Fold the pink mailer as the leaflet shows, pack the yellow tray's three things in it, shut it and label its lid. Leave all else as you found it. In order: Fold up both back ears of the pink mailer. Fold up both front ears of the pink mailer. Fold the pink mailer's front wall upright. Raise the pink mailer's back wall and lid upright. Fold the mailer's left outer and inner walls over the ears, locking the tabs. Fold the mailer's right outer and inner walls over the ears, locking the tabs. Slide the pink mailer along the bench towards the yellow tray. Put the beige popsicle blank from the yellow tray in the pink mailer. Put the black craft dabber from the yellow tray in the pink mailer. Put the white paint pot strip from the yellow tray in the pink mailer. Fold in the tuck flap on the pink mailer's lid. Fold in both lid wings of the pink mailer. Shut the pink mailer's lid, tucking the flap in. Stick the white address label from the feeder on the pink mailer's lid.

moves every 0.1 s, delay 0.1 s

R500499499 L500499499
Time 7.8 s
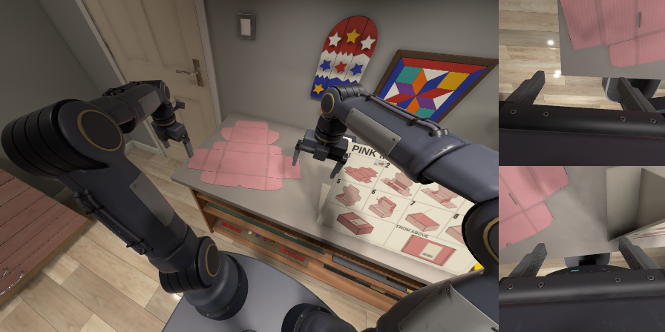C549 R552603337500600500590500457110e570538261 L430614369500600500590500457110e439537294 E526548

R500497499 L500497499
R501492499e500492500 L501491499e500492500
R501485498e500484500 L501484498e500484500
R501478498e500479500 L500478498e500479500
R500474499e500479500 L500474499e500479500
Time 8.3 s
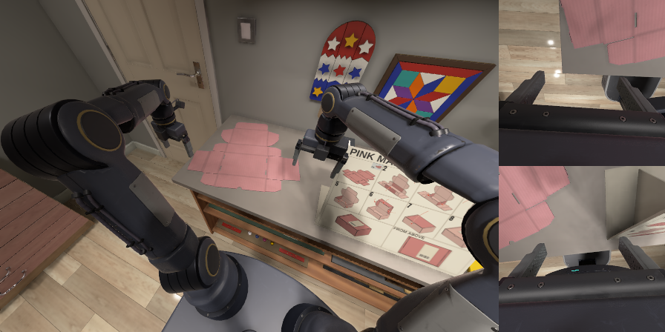C549 R552602337500600500590500457110e570539261 L430613369500600500590500457110e439539293 E526549

R500474499e500479500 L501473499e500479500
R501478498e500480500 L501477499e500479500
R501478499e500480500 L501478499e500480500
R500478499e500480501 L500479499e500479501
R500479499e500479501 L500479499e500479500
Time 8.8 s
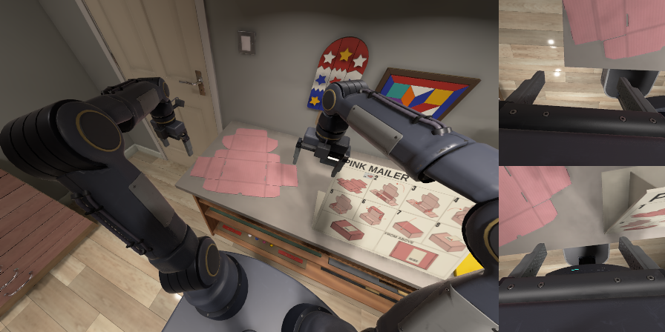C549 R551601337500600500590500457110e570538261 L430612369500600500590500457110e439537293 E526548

R501479499e500479500 L501479499e500479501
R501479498e500479500 L500479498e500479500
R500481498e500479500 L500480498e500479501
R500487499e500481501 L500485499e500481502
R501494499e500489501 L501493499e500489502
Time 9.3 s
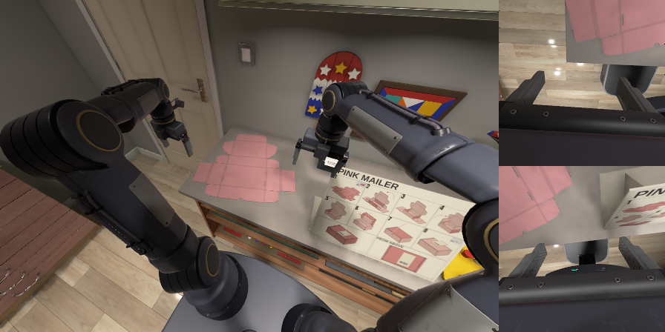C549 R551603337500600500590500457110e570538261 L430614370500600500590500457110e439537294 E526548

Re501497500
hold
hold
hold
E499500
E484501
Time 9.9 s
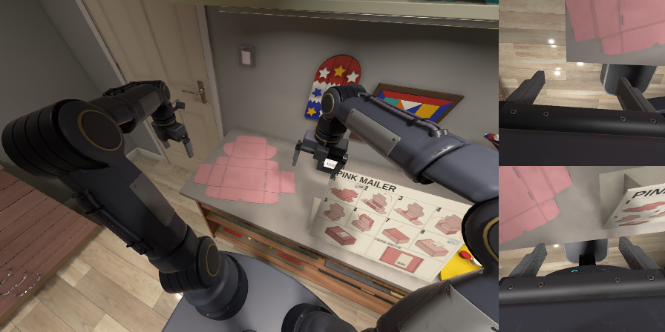C549 R552604337500600500590500457110e570538261 L430614369500600500590500457110e439537294 E526548

E456502
E421503
E392503
E378504
E380504
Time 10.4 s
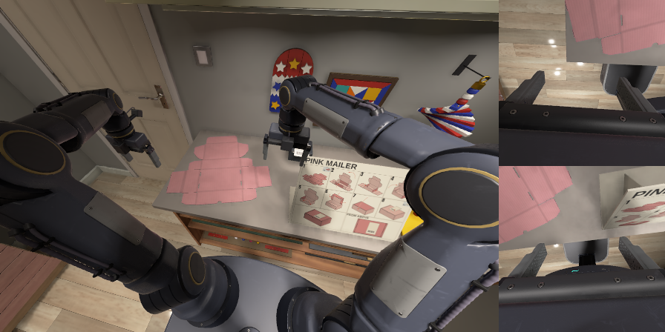C549 R505603349500600500600500496110e552538286 L381614330500600500600500496110e419537264 E503549

E400503
E434502
R501499499
hold
hold
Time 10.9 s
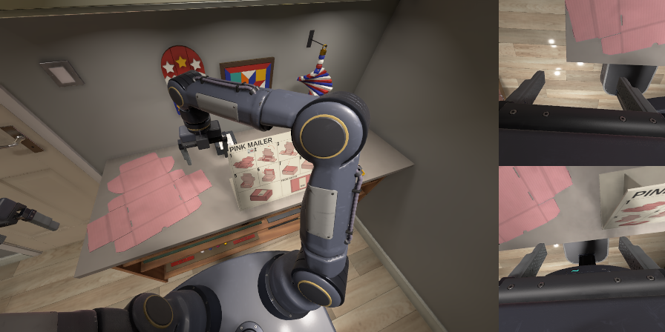C550 R464603343500600500595500531110e530538300 L353614282500600500595500531110e412537234 E482550

hold
hold
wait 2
B500505503
B500515509
B500528517
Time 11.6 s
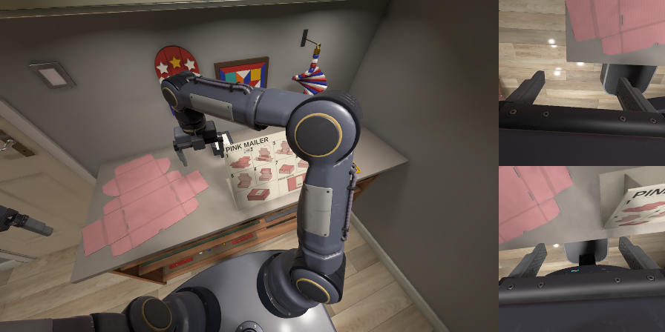C550 R462603342500600500595500532110e526538300 L353613281500600500595500532110e410537232 E482550

B500540524
B500551531
B500557535
B499563539
B499564539
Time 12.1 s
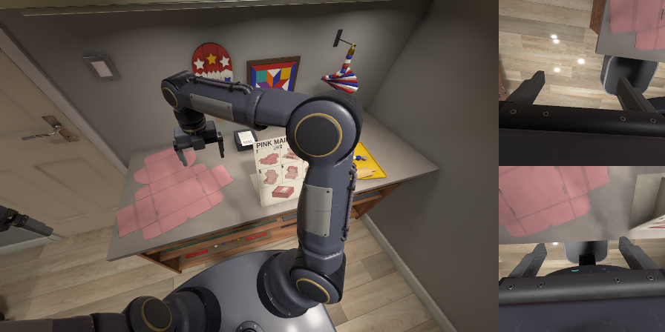C550 R463603342500600500595500532110e525538300 L353614281500600500595500532110e409537230 E482550

B499564539
B499560537
B500555534
B500545528
B500534521
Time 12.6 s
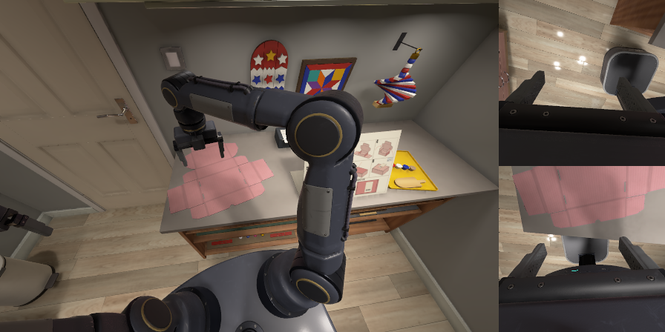C550 R463603342500600500595500532110e528538301 L353614281500600500595500532110e411537232 E482550

B500523514
B500510506
hold
hold
hold
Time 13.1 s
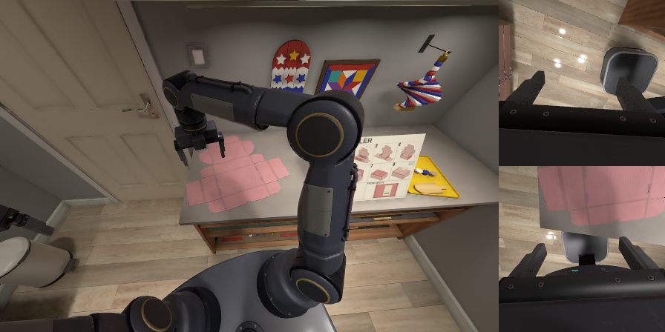C550 R463603343500600500595500531110e529538301 L354613282500600500595500531110e412537233 E482550

hold
hold
hold
hold
R507506506500500500495 L509505509500500500494
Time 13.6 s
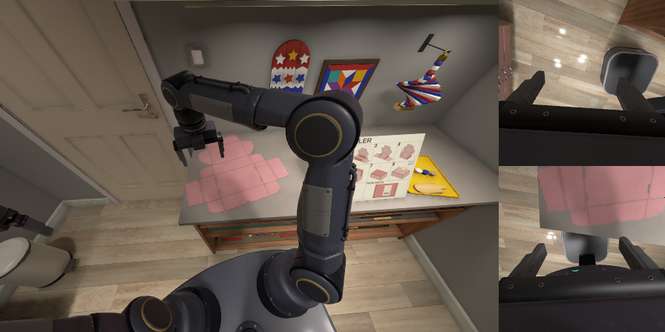C550 R463603342500600500595500532110e529538301 L353614281500600500595500532110e412537233 E482550

R514513514500500500484 L519511520500500500483
R522522523 L529518533
R528527529500499500471 L535523540500499500479
R532532534 L540527546500499500500
R532533535500499501486 L541527547500499500489
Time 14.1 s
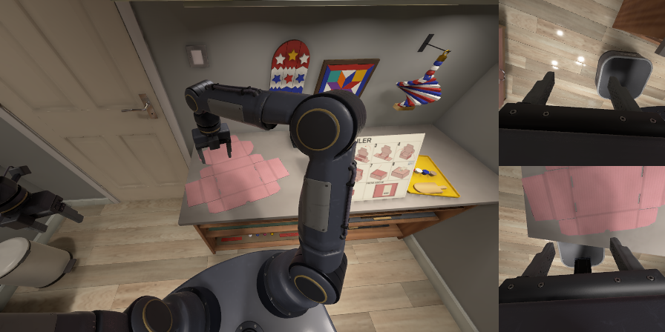C550 R476617357500600500595500533074e532540306 L370626302500600499595500533074e409538239 E482550

R531533534 L540526546
R533533534501500500488 L540526546501500500488
R532532534 L540526546501500500500
R532533535500499500488 L541527547500499500489
R532533535 L539527546
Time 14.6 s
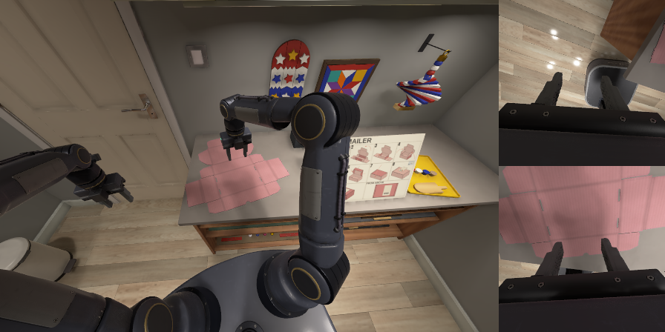C550 R491634375500600500594500533045e535546317 L389640325500600499594500534046e406544258 E482550

R532533534500499500488 L539526546501499500488
R532533534 L540526546
R531533534501499500488 L539526545501500500488
R532534535 L541528547
R532533535501500500489 L540527547500499500489
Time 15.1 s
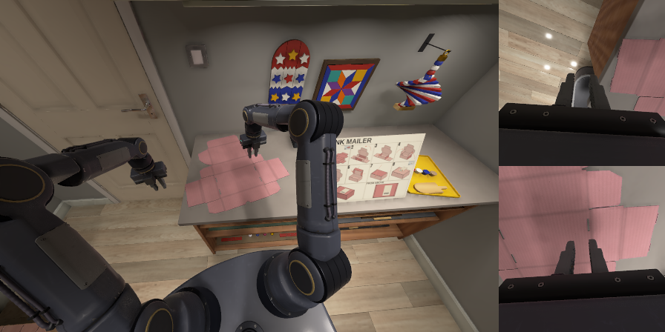C550 R507652393500600500594500535020e538558330 L410654350500600500594500534022e410555283 E482550

R532533535501500500500 L540527547
R531533534500499500491 L539527546501499500489
R527531530 L536526543
R522528524 L532525537
R513524514 L521524524
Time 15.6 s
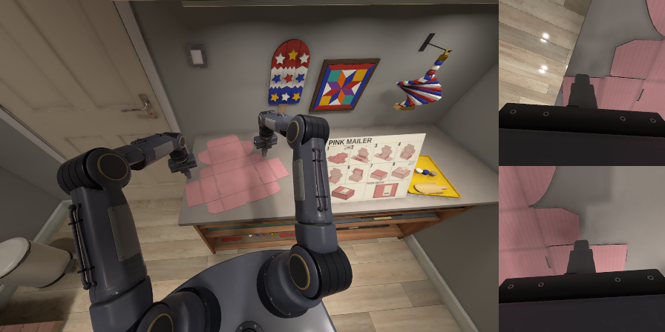C550 R523671411500600499593501536000e541577342 L431670375500600499593500536000e422574305 E482550

R504519504 L509521510
R499510499 L501512501
hold
hold
R494500497 L505501501
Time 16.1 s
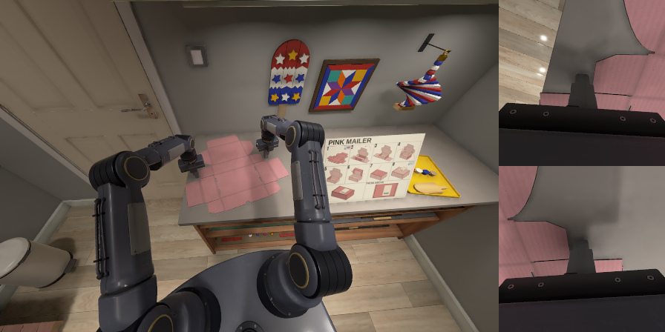C550 R523675412500600500593500536000e541581344 L432674377500600500593500536000e425579308 E482550

R489499495 L510499503
R489495495 L510495503
R494490496 L504489501500500500500
R493483496 L505482500
R491479496 L508479501
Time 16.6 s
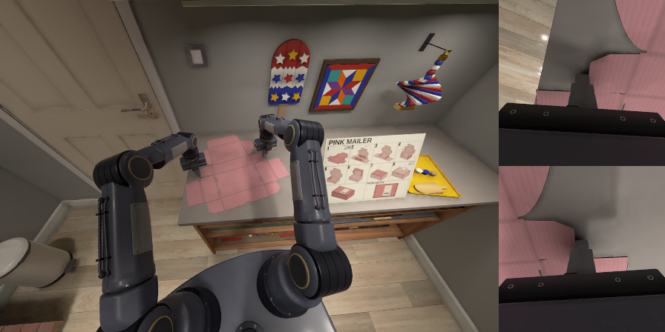C550 R521670411501600500594499535000e539578343 L435670378499600499593501536000e427577308 E482550

R487478494 L511479503
R487481494 L511480503
R499489499 L500488498e494497497
R513502504 L486502493
R514520505 L484520493
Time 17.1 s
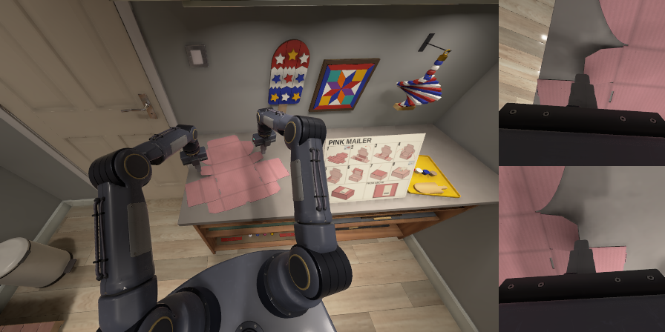C550 R521665411500600500593500536000e540575341 L435665378499600500593501536000e426575307 E482550

R506531501 L493531497
R497520497 L503520500
R491498495 L508498502
R488483494 L511484502
R487480494 L513480503
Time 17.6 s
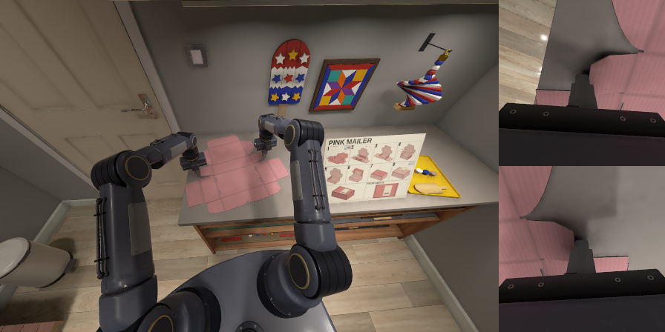C550 R520670411500600500593500536000e539577342 L435670378499600500593501536000e426578308 E482550

R482480493499500502500 L518480506501500497500
R477482491498500505500 L523482508502500495500
R472487489497500508500 L528487510503500492500
R468493487496500510500 L533492511504500490500
R470496488496500511500 L530496510505500489500
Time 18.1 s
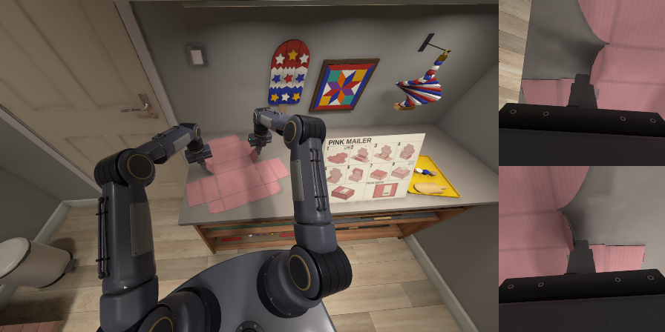C550 R508662406491599496593510535000e538573340 L447662383509600503593491536000e429577308 E482550

R471499487496500511500 L529499509505500489500
R474506488496500511500 L526507508504500489500
R476512490497500511500 L524513508504500489500
R481517492497500510500 L519517507504500490500
R484519493497500509500 L514519505504500491500
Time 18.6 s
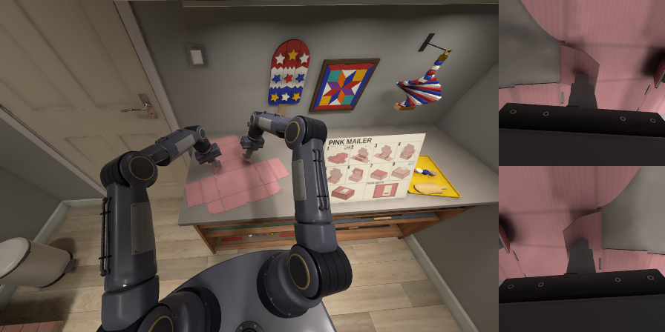C550 R495667401472595489589530534000e540577342 L461667388528595510589470534000e427582310 E482550

R490516495497500507500 L509516502503500493500
R495512497498500504500 L505512500502500496500
R498506498 L502506499501500498500
R500501499 L500502499500500500500
R505492501501500496500 L495493497498500504500
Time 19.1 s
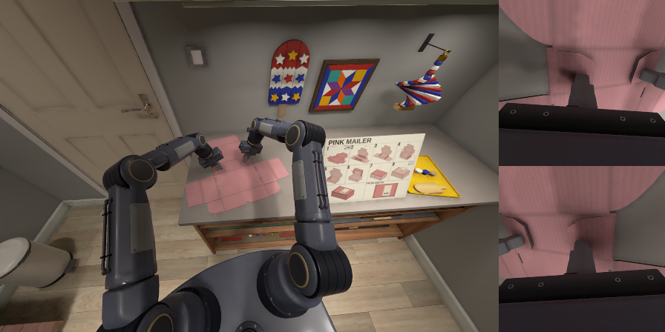C550 R492672400466593487587537533000e541581344 L463671389534593513587464533000e425586311 E482550

R515482504503500491500 L486482493496500509500
R532474510506500485500 L468473486495500515500
R547474511508500481500 L456474477493500519500
R552484496507500483500 L463485462494500517500
R551497475504500488500 L477497447495500512500e494464477
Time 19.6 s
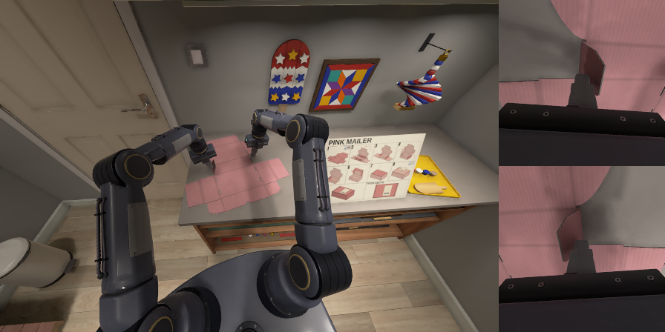C550 R513662401492600497593509536000e541569338 L447662376508600504593491536000e428572305 E482550

R545506459503500493500 L492505439497500507500e492466474
R540510451502500496500 L501509437498500504500e495469475
R536511448501500497500 L506511436499500503500e499472476
R536511448 L506512436499500502500
R533511451500500498500 L505512440498500502500
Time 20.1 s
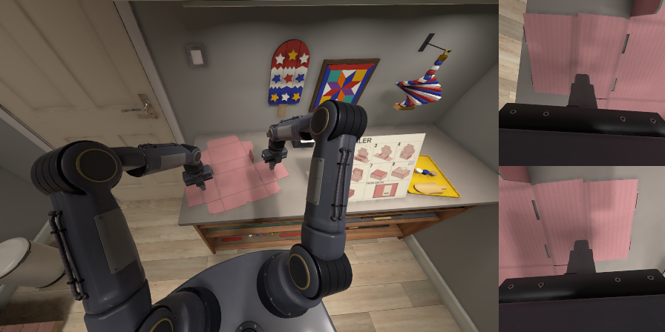C550 R532667379498600500593502536000e552554325 L448667347502600502593498536000e426555292 E482550

R529512457500500498500 L505512447
R519515471 L504515465499500501500
R508517485 L502517483
R502512496 L500512495
R500504498
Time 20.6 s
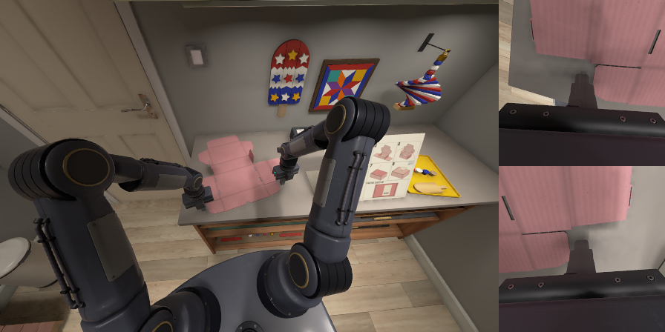C550 R541675366499600500593501536000e555552322 L449674331500600500593500536000e428552290 E482550

L500499499
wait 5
L499499499
hold
hold
L500499499
R497500497 L504499500
R492500495 L510499501
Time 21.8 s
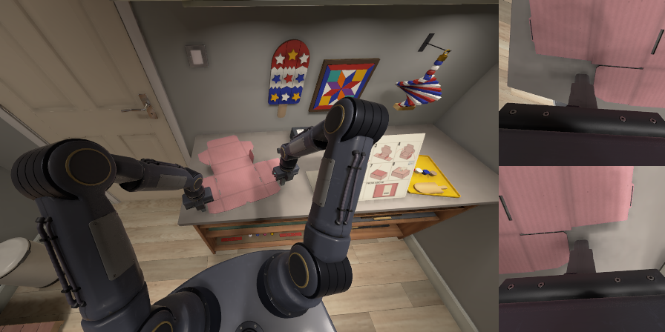C550 R541675366499600500593500536000e555552323 L449674331500600500593500536000e429552290 E482550

R489497494 L511497501
R492493496 L506493500
R494487497500500500500 L504487501
R493482496 L506481502
R490479496 L509479503
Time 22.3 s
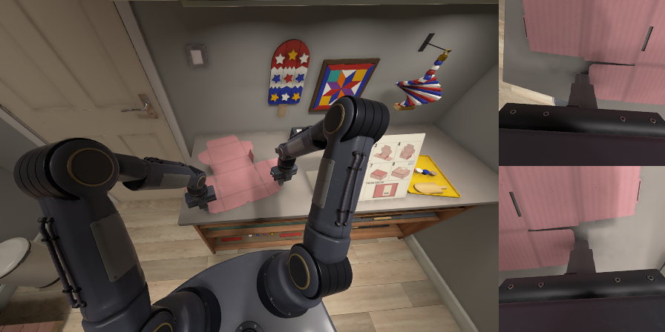C550 R538671365501600500593499536000e553549319 L452670332499600499593501536000e430550288 E482550

R487479495 L513480504
R493485497 L506486501
R508495503 L491495496
R516511506 L483511493
R510528503 L489529495
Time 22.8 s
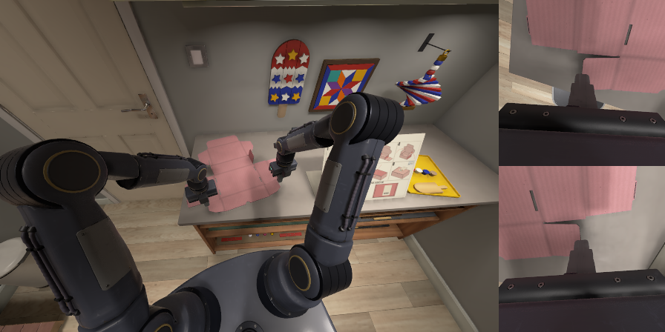C550 R539665365500600500593500536000e555548317 L452664332500600500593500536000e428548285 E482550

R500528500 L499529498
R493508497 L507509502
R490490494 L510490503
R489481494 L511481503
R484480493500500501500 L515480505501500499500
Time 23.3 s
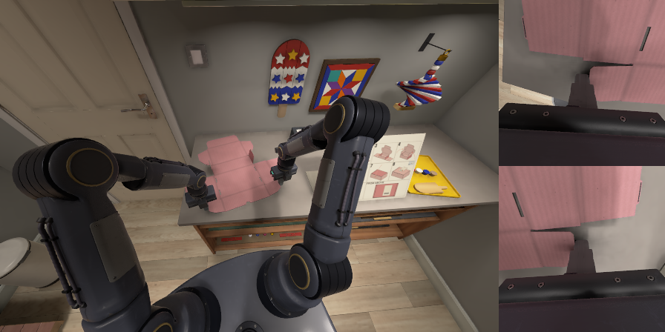C550 R537669365500600500593500536000e553549319 L454669332499600500593501536000e431550288 E482550

R479480492499500503500 L520480507502500497500
R474484490497500506500 L525484509503500494500
R470490488496500509500 L530489510503500491500
R470494488496500511500 L530494511504500489500
R470497488497500512500 L529497510505500489500
